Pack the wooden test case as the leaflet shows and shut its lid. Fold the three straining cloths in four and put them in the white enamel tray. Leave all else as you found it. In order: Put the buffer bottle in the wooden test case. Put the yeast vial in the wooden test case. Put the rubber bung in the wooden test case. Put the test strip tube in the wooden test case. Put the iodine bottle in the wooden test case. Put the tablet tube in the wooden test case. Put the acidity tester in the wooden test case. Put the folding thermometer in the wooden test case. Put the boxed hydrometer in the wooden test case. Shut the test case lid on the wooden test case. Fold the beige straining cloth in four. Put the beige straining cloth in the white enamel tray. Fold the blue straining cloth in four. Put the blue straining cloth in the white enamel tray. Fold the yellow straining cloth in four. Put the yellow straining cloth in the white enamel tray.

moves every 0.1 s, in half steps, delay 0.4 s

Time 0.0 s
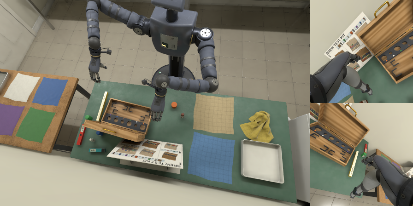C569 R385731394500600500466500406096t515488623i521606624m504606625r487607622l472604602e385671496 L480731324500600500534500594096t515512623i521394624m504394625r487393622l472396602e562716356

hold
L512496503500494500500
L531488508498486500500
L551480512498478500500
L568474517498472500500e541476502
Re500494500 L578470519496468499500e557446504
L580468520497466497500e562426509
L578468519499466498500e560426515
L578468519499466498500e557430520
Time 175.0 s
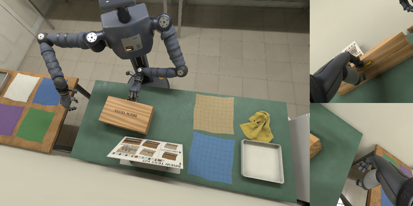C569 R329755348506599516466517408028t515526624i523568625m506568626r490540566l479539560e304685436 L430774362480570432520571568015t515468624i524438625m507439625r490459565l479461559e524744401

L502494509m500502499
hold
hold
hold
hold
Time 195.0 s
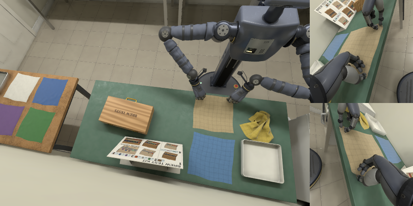C569 R559784368500600500557500417007t515538624i524564625m506556626r490540566l479539559e499695439 L616784358499600500581501559010t515465624i524435625m507445626r490460566l478461560e709725338

Rt500504499m500498499 L503508497t501493499
R498506500500500500500t501511495i499494499m499493497r500500498l500500499 Lt501494499i500499500
Rt502521490i498489497m499488495r500500497l500500498
Rt503527486i498487495m499485492r500500497l500500497 Lt501490496i499505499m500505498r500500498l501500499
R498506500t502521489r500500497 Lt502480491i499510498m500510495r500500497l501500497
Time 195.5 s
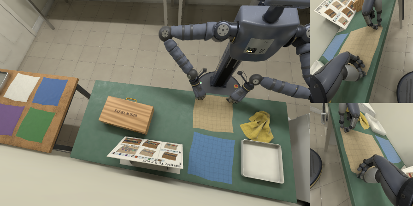C569 R559784368500600500556500417002t515543625i524564625m506555626r490540566l479539559e499695439 L616784359500600500581500559005t514460625i524434625m506445626r490460566l478461560e709725338

Ri498490496r500500497l501501497 Lt503476487i498513496m499513493r500500497
R498506500m497491495r500500497 Lr500500497l501500497
Rr500500497l501501498 L502508500t501484491r500500497
R500500500500500500500r500500497l500500498 L500500500500500500500t498511505i501500501m502494505r500500503l500500503
Rl500500498 Lt499509505i501501501m502495505
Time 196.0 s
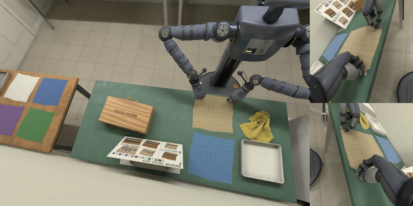C569 R559785368500600500557499418000t518551622i524559624m508550623r490540563l479539557e499696439 L616785358500600500581500559000t517450622i523437625m506447625r490460565l479461559e709725338

Rr500501498 Li500503501m502497505
Rl500501499 Li500504500m501500502
Rr500501498l500501499 Li500505500
Ri498489496r499501499 Li500507499m500499501
Rr499501499l500501499 Lt497503501i499507499
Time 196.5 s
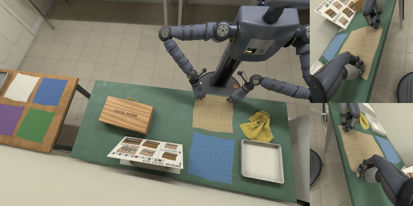C569 R559785368501600500557499418000t516556620i524560624m504544620r490540559l479540553e499695439 L616785358499600500581501559000t518448622i524437625m506454623r490460565l479461559e709725339

Rr499501499 Li499508499
Rr500502499 Li499508499
Li499509499
Rt502513492 Li499509498
Lt497500500i498509498
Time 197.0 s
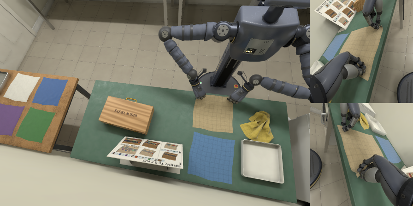C569 R559785368500600500557499418000t516557620i524560624m505544620r490542557l478541551e499695439 L615784358499600500581501559000t518450624i525441626m506456624r490460566l479461560e709725338

Lt499489496i496510496m500503499r500500499l500500499
Lt500478491i495515494m499507496r500500497l500500497
Lt501472486i494518492m498510493
Lr500500497l501500497
Lm499506496r500500497l501499498
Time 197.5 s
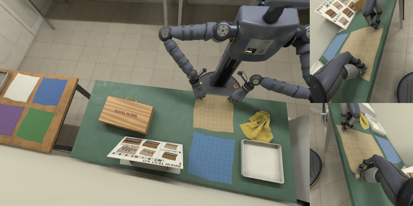C569 R559785368500600500557499418000t516557619i524560624m505544620r490543556l478542551e499695439 L615784358499600500581501559000t518452624i526445627m506456624r490460566l479461560e709725338

Lr500500497l501499498
Li497519492r500500497l500500498
Lr500500497l500500498
Ll500500498
Lr500499498l500499498
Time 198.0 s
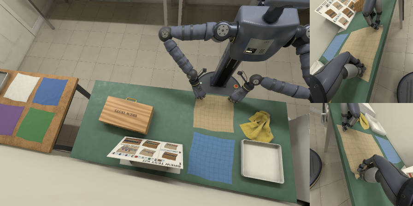C569 R559785368500600500557499418000t516557619i524560624m505544620r490543556l478542551e499695439 L615784358499600500581501559000t515448623i523444627m505461620r490460562l479460556e709725338

hold
Lr499499499l500499499
Lr499499499l500499499
Lr499499499
Lr500498499
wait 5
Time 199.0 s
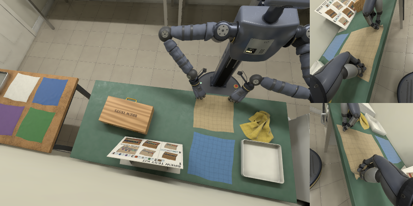C569 R559785368500600500557499418000t516557619i524560624m505544620r490543556l478542551e499695439 L615784358499600500581501559000t515448623i524445627m505461621r490457556l478458551e709725338

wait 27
L500494500500500498500
L497484497501500496500
L487482493
L480486491
L485492492
Lt500509502i500504499m501488505r500501502l501501502
Lt499510501i501504499m501488504r500502505l501502504
Lr500502506l501502505
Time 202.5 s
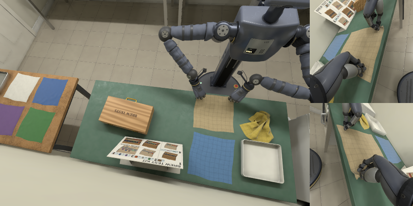C569 R559785368500600500557499418000t516557619i524560624m505544620r490543556l478542551e499695439 L614782358500600500581499559000t515448623i524445627m505461621r490457556l478458551e707724337

Lt497505500m500491504r500501506l500501505
Lt498502500m500495503r500500502l500500502
Lt498508502i501495502m500492504r500500502l500500501
Lt497524504i501478503m500477507r500504511l501503505
Lt496546503i500465502m500456508r498491541l501501527
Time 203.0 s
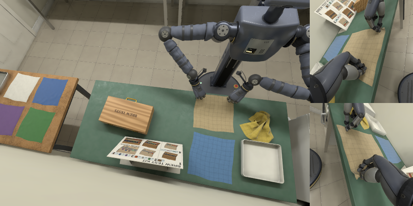C569 R559785368500600500557499418000t516557619i524560624m505544620r490543556l478542551e499695439 L613781357501600500581499559000t517453623i525446627m506456622r490459561l479460555e706723337

Lt499544500i497461498m498451501r495456556l498478547
Lt501535496r497437542l491442540
Lt501520496i496485496l493441517
Li497491497m500491497r502477500l496459496
Lm500494499r501488498l500485495
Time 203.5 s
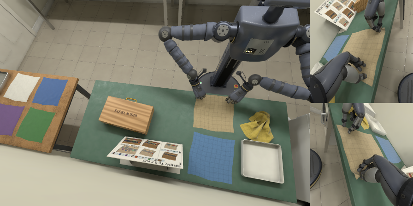C569 R559785368500600500557499418000t516557619i524560624m505544620r490543556l478542551e499695439 L613781357501600500581499559034t514477627i527425630m505431629r490463581l480465567e706723337

Lt501500500m500497499l500494497
Lt501494502i500510501m500507500r500505499l500503502
L500502500t500486502i500516502m500512500r500511500l500507504
L500504500t500485501i500514500m500512500r500512500l500507504
L500506500t500489500i500511500m500512500r500512500l501509504
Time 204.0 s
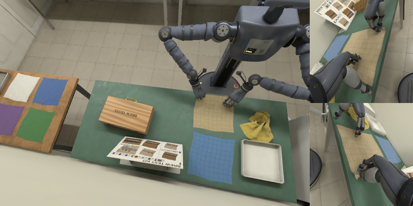C569 R559785368500600500557499418000t516557619i524560624m505544620r490543556l478542551e499695439 L613781357501600500581499559096t514513623i521395624m504394625r488398622l472398604e706723337

L500506500t500491499i500511500m500512500r500512500l500511503
L500504500t500489500i500505500m500512500r500511500l500510502
L500504500t500495500i500505500m500505500r500505500
L500506500500500502500t500496500m500504500r500503500l500503500
L500506500t500501500i500501500m500501500
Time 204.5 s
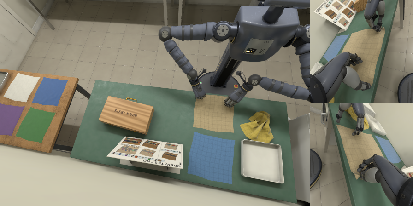C569 R559785368500600500557499418000t516557619i524560624m505544620r490543556l478542551e499695439 L613782357501600500581499559072t515497625i521412625m504408625r488409622l472406608e706724337

L500504500t500491499i500504499m500503499
L500504500t500497500i500501500m500501500
Lt500491500i500505500m500503500
Lt500502500i500499500m500500501
Li500498500
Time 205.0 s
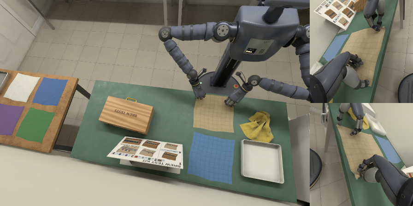C569 R559785368500600500557499418000t516557619i524560624m505544620r490543556l478542551e499695439 L612783357500600500581500559054t515488624i521420626m504419625r488420622l472417610e706725338

Lm500499500
hold
hold
L500502500
L500506500
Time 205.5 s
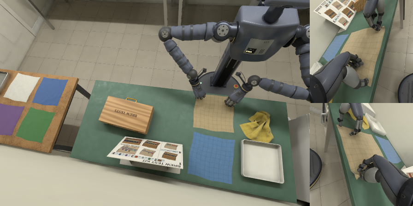C569 R559785368500600500557499418000t516557619i524560624m505544620r490543556l478542551e499695439 L612784357500600500581500559049t515485624i521421625m504421626r488420622l472418610e706725338

L502508500
L502508500
L500508500
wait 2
Lt500498500i500502500m500501500r500502500
Lt500490500i500510500m500510500r500510500l500508500
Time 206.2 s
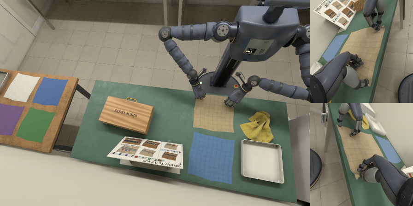C569 R559785368500600500557499418000t516557619i524560624m505544620r490543556l478542551e499695439 L612785357499600500581501559050t515486624i521421625m504421625r488420622l472418610e706726338

L502506500t501494500i500503500m500501500r500506500l500507500
Lt501486498i500506499m500502499r500505500l500506499
Lt502479496i500510498m500504499r500504500l500505499
Lt502480495
Lt501487497i499509499m500506500r500504500l500503500
Lt500492498i499508499m500506500r500505500l500505500
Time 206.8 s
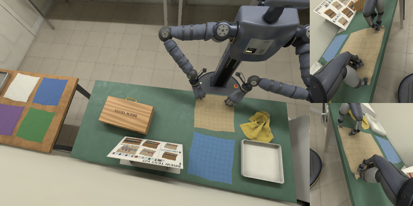C569 R559785368500600500557499418000t516557619i524560624m505544620r490543556l478542551e499695439 L612785357499600500581500559040t515480624i521426625m504425625r488427622l472424610e706726338

Li500507499m500505500r500505500l500505500
Lt500498500m500504500r500505500l500505500
Lt500502501i500501500r500504500l501504500
Lt499505503i500499501r500504500l501504500
Lt499506503m500501501
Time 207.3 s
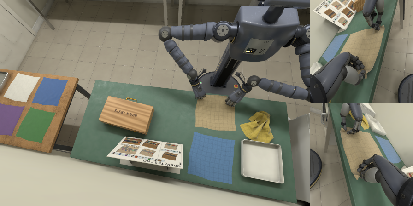C569 R559785368501600500557499418000t516557619i524560624m505544620r490543556l478542551e499695439 L612785357499600500581501559006t517457619i520438623m504434624r488434622l472431609e706726338

Lt499506502i500498501l500502500
Lr500502500l500502500
Lt500503501i500498501
Lt500502501
Lt500498500i500500501m500501500
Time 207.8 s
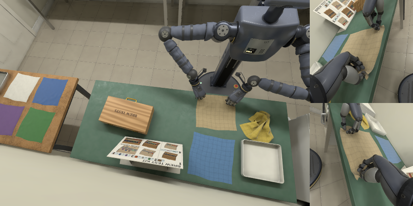C569 R559785368500600500557499418000t516557619i524560624m505544620r490543556l478542551e499695439 L612785357499600500581501559008t516461622i521441624m504437624r488440622l473438609e706726338

L502506499t501491497i500504499m500503499
Lt502484495i500507498m500505499r500501500l500501500
Li500507498m500505499
Lr500501500l500502500
Lt501491497i499507498m500503500r500502500l500502500
Ll500502500
Li499508498m500503500r500503500l500502500
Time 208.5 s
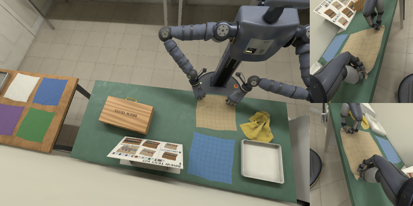C569 R559785368501600500557499418000t516557619i524560624m505544620r490543556l478542551e499695439 L612785357499600500581501559000t516456620i521443623m504440624r488442622l473440609e707726338

Lt501491496l500502500
Lt501490496i500509497m501503499r500502500
Li500509497r500502500l500502500
R500500498 L502504499
R499496498 L500500498m500503499
R499490498 L500494498t502491497
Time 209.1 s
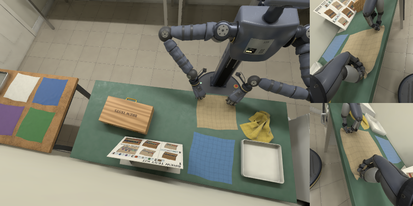C569 R559785368500600499557499418000t516557619i524560624m505544620r490543556l478542551e499695439 L612785357499600500581501559000t516454621i520444624m504444624r488445622l472443609e707726338

R500484498 L499488496i499509497
R501480496 L499482496r500501500l500501500
R499480496 L500480498t502491496i499511496m500502499
R499482496 L500482498i500511496r500502500l500502500
R500488498t501507496i498493498m501500501r500501498l500501499 L499486496m500502500
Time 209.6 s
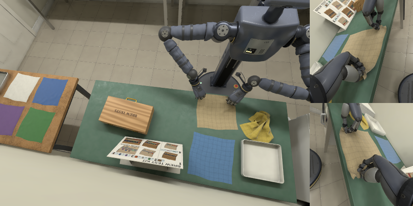C569 R559783367501600500557499418000t516557619i524560624m505544620r490543556l478542551e499695439 L612784356500600500581500559000t515451620i521444625m504446623r488447622l472445609e707726338

R500492500t500499500i499497500m501504503l500501498 L499492498
Rt499491503i500501501m501507504r500501498
Rt498490503i500501501m501508504r500499501l500499501 Lt502491496i499511496m500503499
Rr500498503l501498503 L500500500t500509504i499501500m500499501r500502500l500501500
Rt497493502r500498504l501498504 Lt500506504i499504500m500502501r500504500l500504500
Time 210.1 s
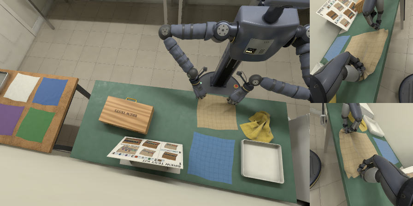C569 R558779367500600500557499418000t517556619i524561625m505544620r490544555l478543550e499694441 L612779355500600500581500559000t515451620i521444625m504447624r488449622l472447609e707723337

Ri500499499r500499504l501499503 Li500505500r500499500l501500500
Rl501499502 Lt500501500i500502499m500499500l501498500
Rt497494502i499502500m500503502 Lt501490497i499506498m500502499
Rt497485504i500512503m499498495r500500501l500500501 Lt502482493i499510496m500505498
Rt496464506i496528503m499492478r500500502l500500501 Lt503480491i499512495m500506497
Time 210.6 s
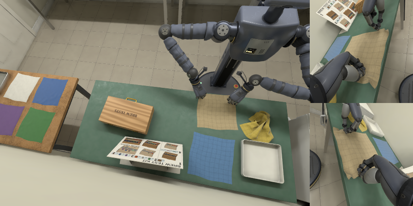C569 R558778366500600500557499418000t518551621i524562626m506547622r490542558l478541552e499693441 L612779355500600500581500559000t515457624i521446626m504448625r488452622l472450609e706723337

Rt495449503i493536498m500494462r500499504l500500503 Lt503482492m500505498
Rt498454498i494529495m500499464r500499505l500499504
Rt501470496i495516496m501503480r500498504l500499504 Lt503485492m501505498
Rt501485497m501502493r500500502 Li499511496
Rm501502497r500500501 Lt502485492
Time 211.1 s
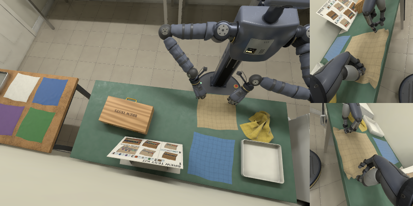C569 R558779367500600500557499418020t515527626i522584629m505540606r490542561l479540555e499693441 L612779355500600500581500559000t514453623i521446626m504449624r488449622l473447609e706723337

Rm500502497 Lt502485492i500511496
Rt501501500i499502499 Lt501490495i500508497m500503499
R500500500500502500500t501509502i499492501 L500500500500498500500t501494496i500504498m500500499r499498500l499498501
R502500499500506500500t500514502i499488501m500500499 L502500500500494500500t500511501i500492501m499488502r499487501l498489502
R502502499500510500500t500515501i500490500 L502500500500490500500t499529502i500476502m499480502r499476501l498477501
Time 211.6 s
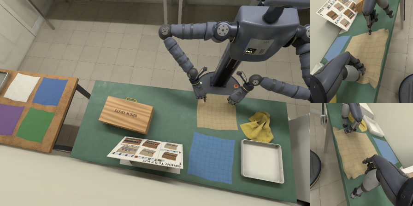C569 R558779367500600500557499418072t514487623i516604624m506543576r490540566l478539559e499694441 L612779355500600500581500559000t515453622i521446626m504449625r488449622l473447609e706723337

R502502499500514500500t500512500i500494499 L502500500500486500500t499534502i501475501m500478501r500475499l500479500
R503502497500516500500t500510500i500492499 L502502500500484500500i499480499m500483499l501486499
R505502497500518500500t500501500i500499500 L502502500500484500500t500510500i499491499m501489499l502491499
R505502497500518500500t500508500i500492500m500500499r500500499l501500499 L502502500500484500500i498497499l501494499
R503502497500516500500t500502500i500497500m501500500r499500500l501500500 L502500500500484500500
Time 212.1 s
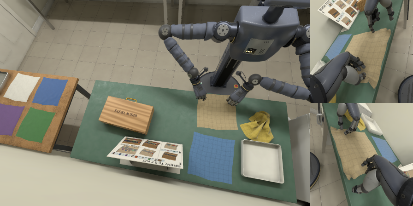C569 R559779366500600500552499414050t515503625i515590626m506544574r490540566l478539559e499694441 L612779355500600500577500564024t514472624i523431627m503434627r487431623l470430611e706724337

R503502497500516500500t500503500i500497500 L501502502500484500500t501499500
R504504499500518500500t500502500i500496500r500500501 L501502502500484500500
R505504497500518502500t501514498i501485498m500500498r500500498l500500499 L502502500500484500500i500501500
R503502497500516502500t500502500i500497500m499500500r501500500l500500501 L504502501500484500500
R503502497500516500500i500504500r500500501l500500501 L504502501500484500500e487506503
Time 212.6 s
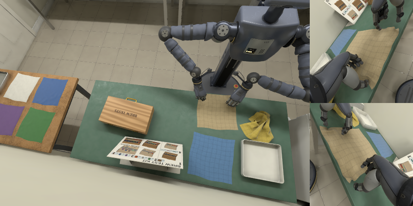C569 R559779365501600500537499407037t515511625i515582626m506544574r490540565l479539559e499695439 L613780355500600500566500575054t514488624i521419626m504420625r487420621l472417609e704728339

R503502497500518500500r500500501l500500501 L502502500498484500500
R505502497500518500500 L502502500498484500500
R505502497500518500500 L502502500500484500500
R503502497502516500500 L502502500500484500500
R503502497502516500500 L502502500500484500500
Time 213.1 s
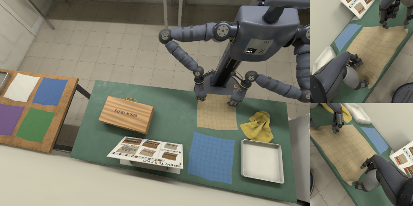C569 R560780364500600500521500402031t515515625i515579625m506543574r490540566l479539560e499697436 L614780356499600500554500584053t515487624i521419626m504420625r487420621l472417609e701731340

R502504499500516500500 L502502500500486500500
R502506499500514500500 L502504500500488498500
R502508499500508500500 L502508500500492498500
R500512498 L500514500500496500500
R502512500 L500512500
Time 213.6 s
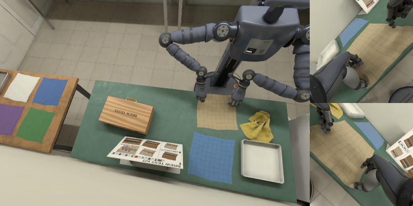C569 R561781364500600500504500400033t515514625i515580625m506544574r490540566l479539560e499701432 L614781356499600500540500592053t515487624i521419626m504420625r487420621l472417609e697735342

R502506500 L502506500
R500502500
hold
hold
L500500500
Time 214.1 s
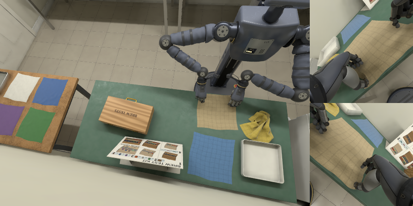C569 R562784363500600500499500400033t515514625i515580625m506544574r490540566l479539560e500703430 L614783356500600500535500594053t515487624i521419626m504420625r487420621l472417609e696737343

R500502500 L500502500
R500504500 L500504500
R500504500 L500506500
hold
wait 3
R500502500 L500502500
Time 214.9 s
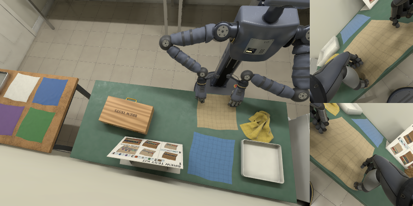C569 R562784363500600500499500400033t515514625i515580625m506544574r490540566l479539560e500704429 L614784356500600500535500594053t515487624i521419626m504420625r487420621l472417609e696738344

L500504500
R500502500500502500500
R500502500t500499500
Li499500499
hold
Rt501499500 Lm499500500
Rt501501500i500498500 Lt501498500i500502500m500501500r500502500l500501500
Rt501510500i500490500 Lt500489501i501510501m500510501r500510500l500510500
Rt501512500i500488500 Lt500488501i501512501m500512501r500512500l500512500
Rt500508500i500493500 Lt500492500i500507500m500507500r500505500l500506500
Rt500504499i500496499r500500499l500500499 L500506500t501494499r500505500l500506500
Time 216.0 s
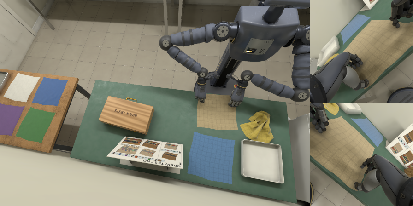C569 R562784363500600500499500400034t515514624i515580625m506544574r490540566l479539560e500704429 L614785356500600499535501594052t515487624i520420625m504420625r487420621l472417609e696738344

Rt501508498i501491498m500500497r500500497l501500497 Lt501490498i500504499m500502499r500505500l500506500
hold
Rm500500497r500500497l501501497
Rt500504500i500497500m500500497r500500497l501501497 Lt500497500i500503500m500502500r500502500l501502500
Ri500497500m500500497r500500497 Lt500498500m500502500r500502500
